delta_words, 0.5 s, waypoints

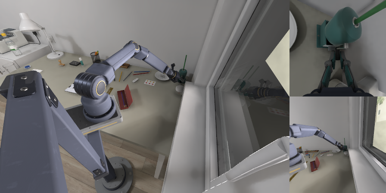R 299 617 801, 67 67 31, 74 -62 -27, 12. Camera 659, 0 71 71, 100 0 0

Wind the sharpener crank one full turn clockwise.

R left 34 up 25 away 13 tipaway 0 close 4
